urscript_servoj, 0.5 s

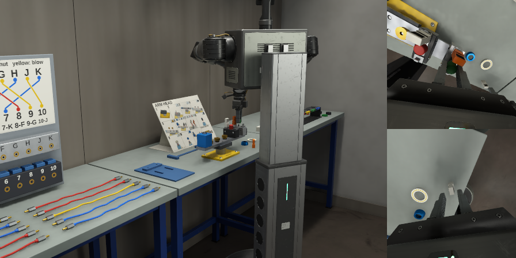R joints 80 35 -125 116 -55 -24 16, 377 -258 80, 0 0 -100, -50 -86 0, 29. L joints 88 -9 -115 115 -68 -12 78, 319 -6 163, 0 1 -100, 71 -70 0, 23. Torso joints 931. Base. Camera -1653 1040 613, 91 -36 -22, -37 -93 -1
servoj([1.3963, 0.6084, -2.1842, 2.0201, -0.9653, -0.4220, 0.2825]) # right
rq_move(188) # right
servoj([1.5333, -0.1654, -2.0154, 2.0088, -1.1917, -0.2149, 1.3654]) # left
rq_move(202) # left
set_torso([0.931])
set_base([0.000, 0.000, 0.0000])

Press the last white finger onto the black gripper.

servoj([1.3961, 0.6107, -2.1845, 2.0199, -0.9640, -0.4220, 0.2797]) # right
servoj([1.5228, -0.1658, -2.0239, 2.0009, -1.1883, -0.2236, 1.3582]) # left
rq_move(253) # left
